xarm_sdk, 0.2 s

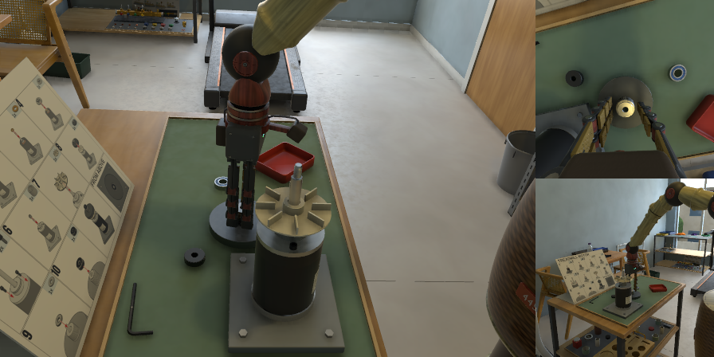R 612 -277 54, 1 0 -100, -43 -90 0, 50. Base. Camera 790 340 568, -27 -77 -57, -95 29 6
arm.set_servo_cartesian([612.3, -277.1, 54.1, -179.8, -0.2, -25.3])
arm.set_gripper_position(324)
base.move(0.0, 0.0, 0.0)

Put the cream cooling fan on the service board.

arm.set_servo_cartesian([612.3, -277.2, 69.8, -179.8, -0.2, -25.3])
base.move(0.2, -0.1, 0.0)
